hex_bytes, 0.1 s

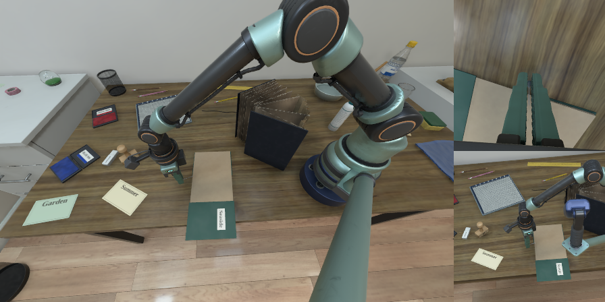R -155 462 222, 0 100 0, -29 0 96, 5. Camera 497, 0 81 59, 100 0 0

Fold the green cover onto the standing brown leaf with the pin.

84A79F8368017FE80EEF4
